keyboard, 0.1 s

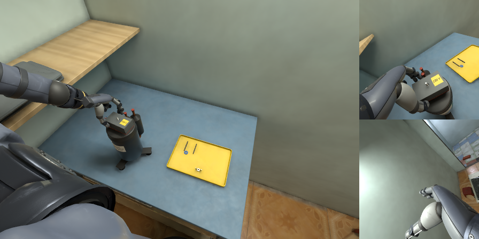R 488 -35 71, 20 6 98, 96 20 -21, 96, tips 15 -12 123, 21 106 124, 4 106 125, -13 107 122, -28 104 102. L -260 515 445, 18 98 -8, -45 1 -89, 61, tips 15 -9 124, 24 -85 126, 6 -85 126, -10 -40 66, -21 -39 60. Base. Head 31 50. Camera 1599, 0 76 65, 100 0 0

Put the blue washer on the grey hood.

L> r6
